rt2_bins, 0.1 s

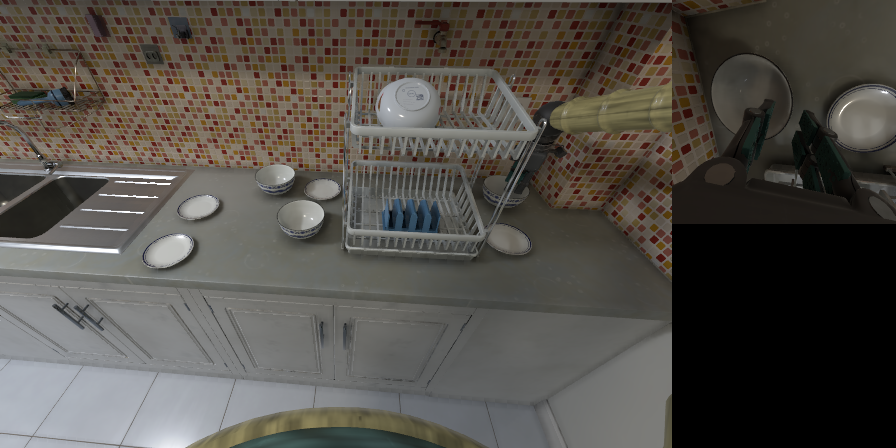R 882 -598 991, 18 -9 -98, -88 42 -20, 35. Base. Camera 134 -2 1494, 74 -1 -67, -2 -100 0

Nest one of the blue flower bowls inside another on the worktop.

0 128 128 119 128 128 128 175 128 128 128
